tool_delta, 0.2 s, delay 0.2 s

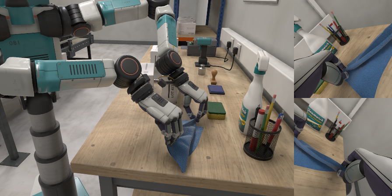R 66 352 495, 13 99 -6, 88 -14 -45, 0, tips 22 42 121, 21 57 122, 4 55 123, -12 56 119, -28 57 107. L 176 392 671, 6 100 -3, -89 7 46, 0, tips 21 -42 121, 21 -58 122, 4 -55 123, -13 -56 119, -28 -57 107. Camera 1319, 0 42 91, 100 0 0

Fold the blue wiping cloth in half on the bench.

R501499500500500500500t500503499i500499500m500500500r500500500l500500500 L499501500500500500531t497534501i500502500m500500500r500500500l500500500
